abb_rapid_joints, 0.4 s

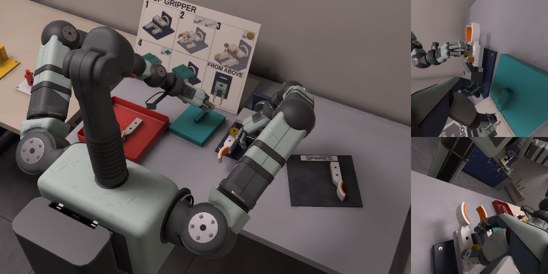R joints 118 14 21 72 -15 -69 -109, 516 -123 78, 0 -1 -100, -57 82 -1, 41, tips 15 10 105, 20 63 106, 6 64 105, -8 34 55. L joints 124 27 29 101 -5 -4 -114, 581 88 84, 58 0 -82, 0 100 0, 47, tips 13 -9 104, 20 -69 105, 6 -69 105, -9 -34 55. Torso joints 723. Base. Camera -416 -481 1173, 60 33 -73, 48 -88 -1
T_ROB_R: MoveAbsJ [118.0,13.7,20.8,72.0,-14.9,-68.6,-109.0], vmax, fine, tool0;
T_ROB_R: g_MoveTo 41.2;
T_ROB_R: Set_thumb [15.3,9.7,104.7];
T_ROB_R: Set_index [20.2,63.3,105.6];
T_ROB_R: Set_middle [5.6,63.8,105.2];
T_ROB_R: Set_ring [-8.5,33.9,55.4];
T_ROB_L: MoveAbsJ [123.6,26.5,29.4,100.7,-5.1,-3.5,-114.0], vmax, fine, tool0;
T_ROB_L: g_MoveTo 46.6;
T_ROB_L: Set_thumb [12.9,-9.5,104.3];
T_ROB_L: Set_index [19.7,-68.7,104.9];
T_ROB_L: Set_middle [5.7,-68.7,105.0];
T_ROB_L: Set_ring [-8.6,-34.1,55.3];
Set_torso [722.9];
Set_base [0.0,0.0,0.0];

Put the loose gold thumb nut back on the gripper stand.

T_ROB_R: MoveAbsJ [117.3,12.1,22.5,71.8,-14.8,-67.6,-107.5], vmax, fine, tool0;
T_ROB_R: g_MoveTo 24.9;
T_ROB_R: Set_thumb [12.4,24.2,103.1];
T_ROB_R: Set_index [20.2,63.1,105.6];
T_ROB_R: Set_middle [5.7,63.7,105.3];
T_ROB_R: Set_ring [-8.5,33.8,54.8];
T_ROB_L: MoveAbsJ [123.4,26.4,29.4,100.4,-5.1,-3.7,-113.9], vmax, fine, tool0;
T_ROB_L: g_MoveTo 47.0;
T_ROB_L: Set_thumb [12.7,-9.0,104.1];
T_ROB_L: Set_index [20.0,-69.0,104.9];
T_ROB_L: Set_middle [5.7,-68.8,105.0];
T_ROB_L: Set_ring [-8.6,-34.1,55.4];
Set_base [-0.2,0.2,0.1];
